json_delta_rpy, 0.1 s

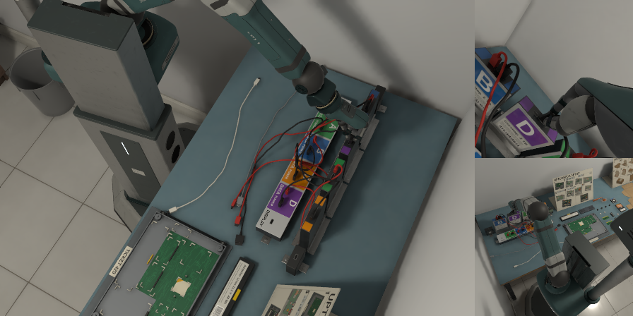R -14 -649 175, -9 -7 -99, -2 -100 7, 0, tips 15 42 124, 16 58 127, 7 45 63. Base. Camera -722 -698 1431, 39 22 -89, 35 -93 -7

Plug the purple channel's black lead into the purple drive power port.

{"arm": {"position": {"x": -0.5, "y": 0.3, "z": 0.7}, "rotation": {"roll": 0.0, "pitch": -1.4, "yaw": -1.5}}}
